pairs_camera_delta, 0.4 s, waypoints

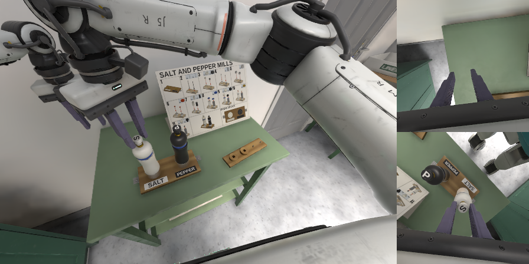R -164 16 351, 0 69 72, -52 61 -59, 32. L -380 -33 486, 0 69 72, 91 -30 28, 40. Base. Camera 470, 0 -69 -72

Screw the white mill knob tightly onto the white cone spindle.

R: position x=+0 y=+0 z=+0 rotation rx=+0.5 ry=+0.0 rz=+0.0 grip=-14 | L: rotation rx=+0.1 ry=+0.1 rz=+0.0 | base forward=+0 left=+0 turn_left=+0.0
